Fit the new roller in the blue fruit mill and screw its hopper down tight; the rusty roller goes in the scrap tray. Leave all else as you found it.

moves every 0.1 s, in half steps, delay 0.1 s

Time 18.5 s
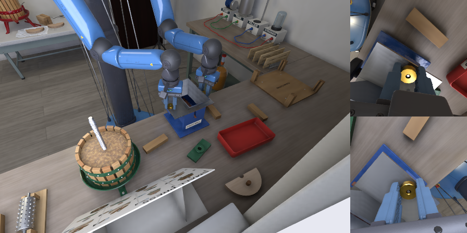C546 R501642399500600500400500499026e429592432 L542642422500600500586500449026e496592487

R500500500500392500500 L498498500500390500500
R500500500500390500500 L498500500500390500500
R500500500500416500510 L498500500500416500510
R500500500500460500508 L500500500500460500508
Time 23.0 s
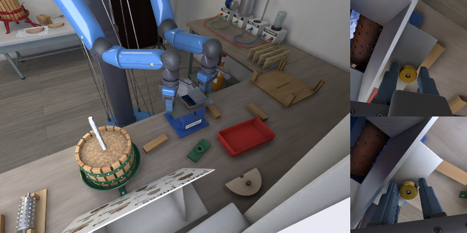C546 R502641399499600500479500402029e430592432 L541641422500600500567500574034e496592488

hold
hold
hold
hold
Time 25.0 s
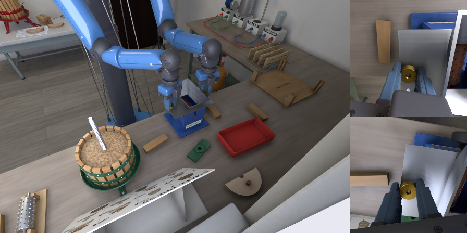C546 R501641399500600500557500582027e429592432 L542641422500600500409500459026e496592487

R502500500500392500500 L498498500500392500500
R502500500500392500500 L498498500500392500500
R500500500500390498500 L498498500500390502500
R500500500500390498500 L498498500500390502500
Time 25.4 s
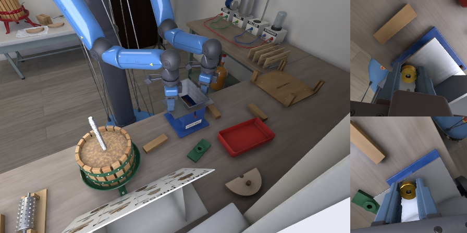C546 R501641399500600500478500598027e429592432 L542641422500600500469500405026e496592487

R500500500500390500500 L498498500500390500500
R500500500500390500500 L498498500500392500500
R500500502500390500500 L498498500500392500500
R500500502500390500500 L498498500500390500500
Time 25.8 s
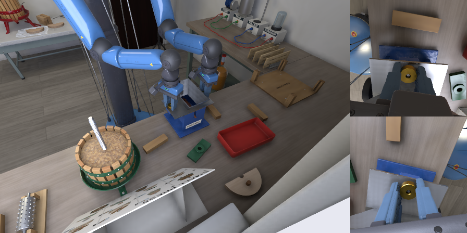C546 R501641399500600501413500549027e429592432 L541641422500600500550500413026e496592487

R500500502500392500500 L498498500500390500500
R500500500500392500500 L498498500500390500500
R500500500500390500500 L498498500500390500500
R500500500500390500500 L498498500500392500500
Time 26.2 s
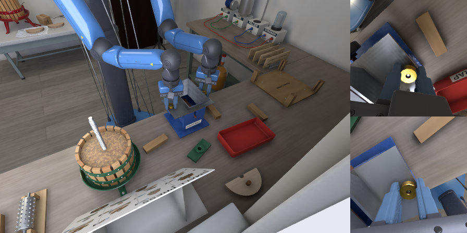C546 R501641399499600500405499469027e430592432 L541641422500600500598500479026e496592487

R500500500500416500510 L498498500500416500510
R500500500500460500508 L498498500500460500508
L498498500500490500500
hold
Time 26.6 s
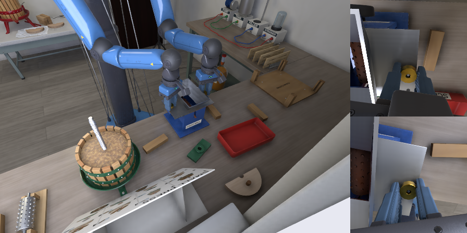C546 R501641399499600500439500421027e430592432 L541641422500600500593500537030e496592487

R500500500500500500500
hold
R500500500500524500500 L502500500500524500500
R498500500500570500500 L500500502500568500500
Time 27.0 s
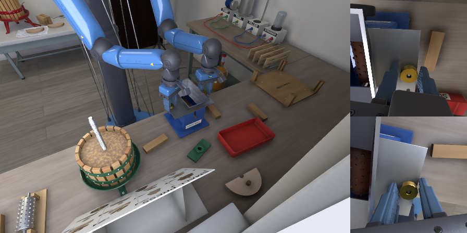C546 R502641399499600500439500421035e430592432 L541641422500600500593500537034e496592488

R498498500500600500500 L500500502500600500500
R500498502500608500500 L500500500500608500500
R500500502500608500500 L500498500500610500500
R500500500500610500500 L498498500500610500500
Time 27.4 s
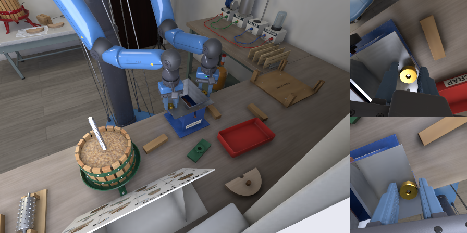C546 R501641399499600500403500474035e430592432 L541641422500600500596500473034e496592487

R500500500500610500500 L500500500500610500500
R500500500500610500500 L500500500500610500500
R500500500500608500500 L500498500500608500500
R500498500500608500500 L500498500500608500500
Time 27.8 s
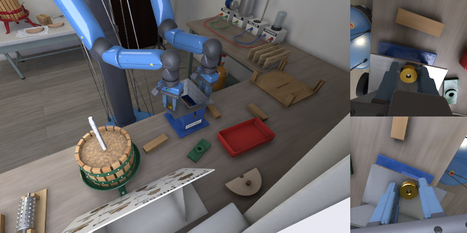C546 R502641399500600501416500554035e429592432 L541641422500600500544500410034e496592487

R500498500500610500500 L500500500500610500500
R500500500500610500500 L500500500500610500500
R500500500500610500500 L498500500500608500500
R498500500500610500500 L498500500500608500500
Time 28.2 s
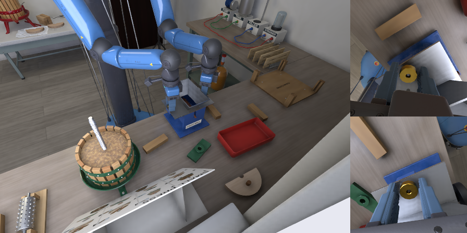C546 R502641399501600500484500599035e429592432 L541641422500600500464500407034e496592487

R498498500500608500500 L500500502500610500500
R500498500500608500500 L500498502500610500500
R500500500500610500500 L500498500500610500500
R500500500500610500500 L500500500500610500500
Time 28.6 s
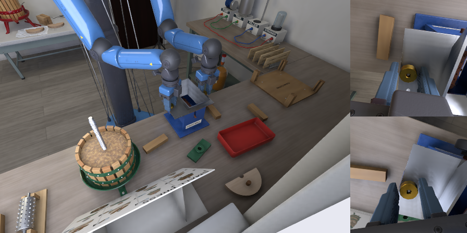C546 R501641399500600500562500579035e429592432 L541641422500600500407500464034e496592487

R500500500500608500500 L500500500500608500500
R500500500500608500500 L500500500500608500500
R500498502500610500500 L500500500500610500500
R500498502500610500500 L500498500500610500500
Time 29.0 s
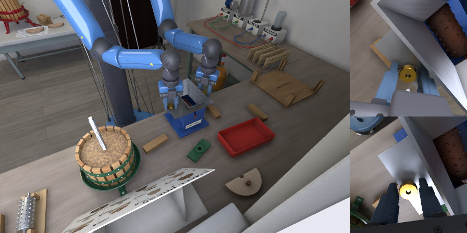C546 R502642399500600499600500507035e429592432 L541641422500600500411500545034e496592487

R500500500500610500500 L500498500500610500500
R498500500500610500500 L500500500500608498500
R498498500500608498500 L500500500500608498500
R500500500500608500500 L498500500500610500500
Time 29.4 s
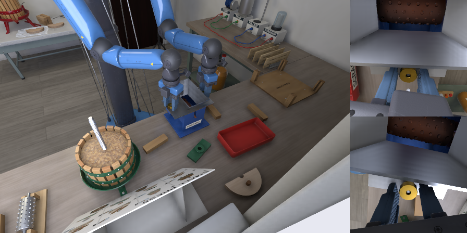C546 R502641399499600500572500431035e430592432 L542641422500600500473500596034e496592487

R500500500500610500500 L498498500500610500500
R500498500500610500500 L500498500500610500500
R500500500500584500500 L500500500500584500500
R500500500500540500500 L500500500500540500500
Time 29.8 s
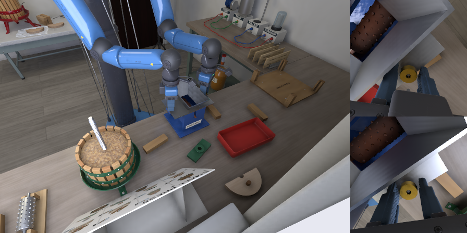C546 R501641399499600500497500400035e429592432 L541641422500600500553500585034e496592488

hold
hold
R498498500500500500466 L500500502500500500466
hold
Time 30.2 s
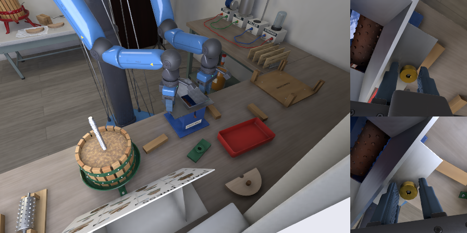C546 R501641399499600500480500402035e430592432 L541641422500600500568500574034e496592487

R500500500
hold
L500498500
hold
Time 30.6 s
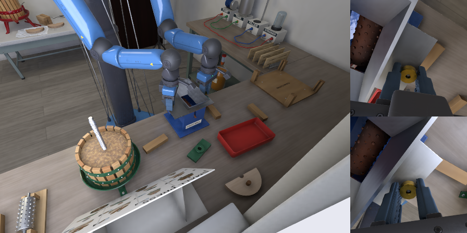C546 R501641399499600500480500402027e429592432 L541641422500600500568500574027e496592488

R500500500500492500500 L500498500500492500500
R500500500500454500500 L500498500500452500500
R500500500500412500500 L500498500500412500500
R500500500500394500500 L500498500500394500500
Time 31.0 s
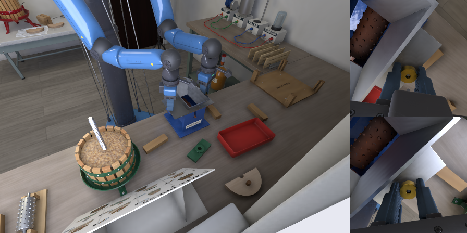C546 R501641399499600500504500400027e429592432 L541641422500600500547500588027e496592488

R500500500500392500500 L500498500500392500500
R500500500500390500500 L500498500500392500500
R500500500500390500500 L500498500500390500500
R500500500500390500500 L500498502500390500500
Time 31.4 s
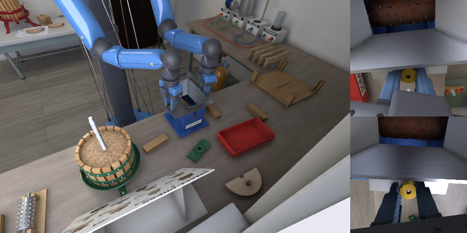C546 R501641399500600500576500435027e429592432 L541641422500600500468500595027e496592487

R500500500500390500500 L500498502500390500500
R500500500500392500500 L500498502500390500500
R500500500500392500500 L500498502500390500500
R500500500500390500500 L500498502500390500500
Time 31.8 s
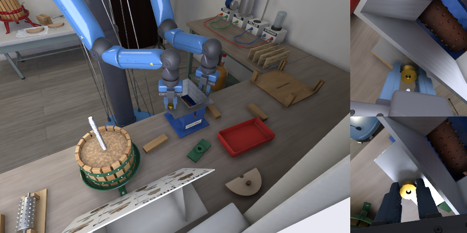C546 R501641399500600499599500513027e429592432 L541641422500600500408500539027e496592487

R500500500500390500500 L500498502500392500500
R500500500500390500500 L498498502500392500500
R500500500500390500500 L498498502500390500500
R500500500500390500500 L498498502500390500500
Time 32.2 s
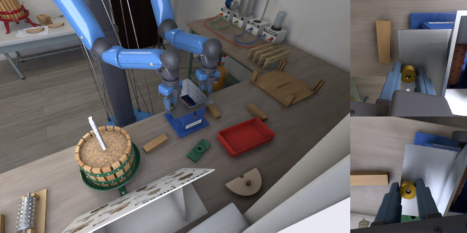C546 R502641399500600500557500582027e429592432 L542641422500600500409500459027e496592487

R500500500500392500500 L498498502500390500500
R500500500500392500500 L498498502500390500500
R500500500500390500500 L498498502500392500500
R500500500500390500500 L498498502500392500500
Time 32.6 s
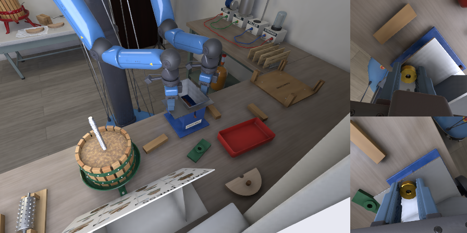C546 R502641399500600500478500598027e429592432 L542641422500600500469500405027e496592487

R500500500500390500500 L498498502500390500500
R500500500500390500500 L498498500500390500500
R500500500500390500500 L498498500500390500500
R500500500500392500500 L498498500500390500500
